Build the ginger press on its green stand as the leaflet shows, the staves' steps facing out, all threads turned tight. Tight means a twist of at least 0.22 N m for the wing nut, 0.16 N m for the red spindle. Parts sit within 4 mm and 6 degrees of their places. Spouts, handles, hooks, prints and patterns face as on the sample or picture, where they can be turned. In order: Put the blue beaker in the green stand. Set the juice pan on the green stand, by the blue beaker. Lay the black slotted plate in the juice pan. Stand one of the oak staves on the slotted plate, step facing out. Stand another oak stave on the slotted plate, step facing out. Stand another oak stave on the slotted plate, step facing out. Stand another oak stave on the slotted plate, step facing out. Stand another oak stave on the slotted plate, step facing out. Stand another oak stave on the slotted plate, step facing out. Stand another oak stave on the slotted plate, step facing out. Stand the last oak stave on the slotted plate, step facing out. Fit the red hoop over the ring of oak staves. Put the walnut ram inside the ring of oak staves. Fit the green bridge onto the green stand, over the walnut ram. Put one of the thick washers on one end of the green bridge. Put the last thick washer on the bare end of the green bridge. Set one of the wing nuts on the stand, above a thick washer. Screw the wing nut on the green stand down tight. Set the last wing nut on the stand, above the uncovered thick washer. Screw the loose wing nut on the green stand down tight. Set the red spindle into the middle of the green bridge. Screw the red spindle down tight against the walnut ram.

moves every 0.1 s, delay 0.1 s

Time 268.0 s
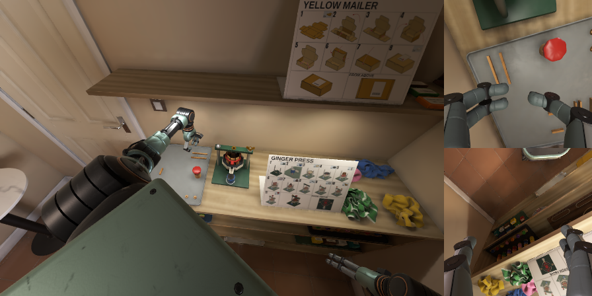C548 R614666254517597519425500566126t500425646i512574647m488574647e558630182 L455670404500600500460500409026t500522629i512479631m488479631e433601329 E541548

L447524490500496500500
L448522486501497500500
L448520481501497500500
L449518477500497500500
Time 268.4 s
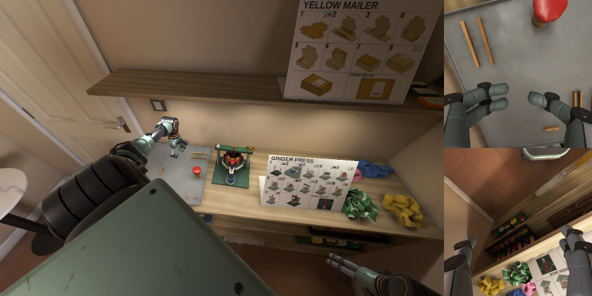C548 R614666254517597519425500566126t500425646i512574647m488574647e558630181 L433680400500600500464500407026t500522629i512479631m488479631e423598325 E541548

L450515473500496500500
L451513469
L455509465500497501500
L457507462500497500500
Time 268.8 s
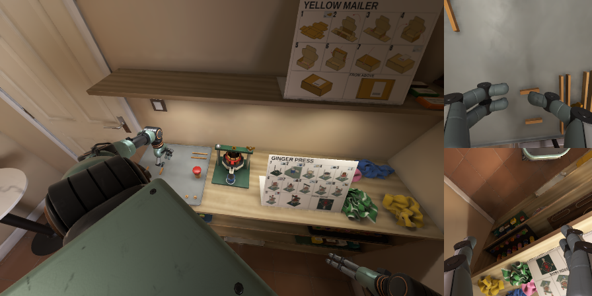C548 R614666254517597519425500566126t500425646i512574647m488574647e558630182 L413687389500600500468500405026t500522629i512479631m488479631e411593319 E541548

L459505459500497500500
L460504458500498500500
L461505457500498500500
L462508458
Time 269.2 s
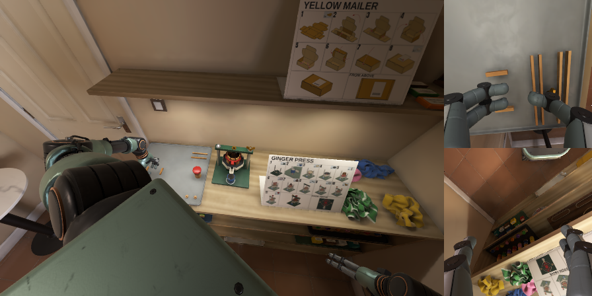C548 R614666254517597519425500566126t500425646i512574647m488574647e558630182 L396690373500600501472501404026t500522629i512479631m488479631e399580314 E541548

L465513462499498500500
L471516469
L482516480500499500500
L492514490
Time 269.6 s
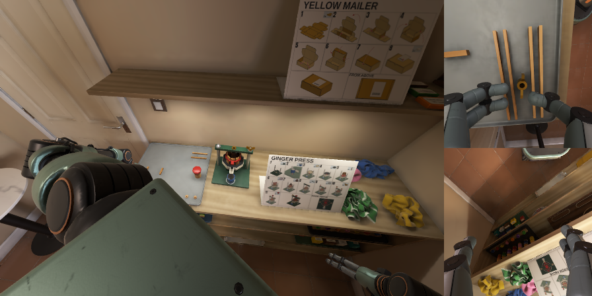C548 R614666254517597519425500566126t500425646i512574647m488574647e558630182 L383696360500600500474500403026t500522629i512479631m488479631e394576309 E541548

L498508496
hold
hold
hold
